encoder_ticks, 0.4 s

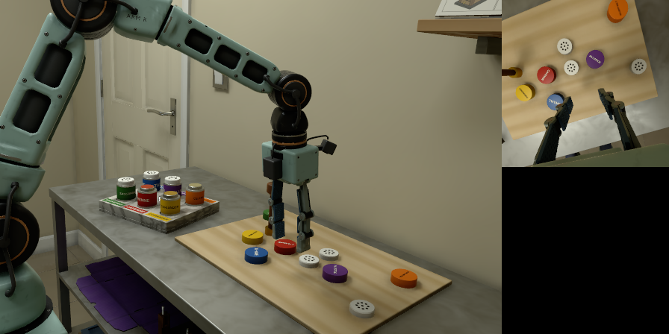R joints -3 20 -26 98 12 59 -24, 512 -148 103, 11 0 -99, -5 -100 0, 61. Torso joints 236. Base. Camera -78 -723 450, 62 74 -25, 77 -63 5
2013,2271,1750,3160,2189,2720,1772,61,236,0,0,2048

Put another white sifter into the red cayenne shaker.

2139,2369,1739,3046,2240,2749,1704,61,236,0,0,2048
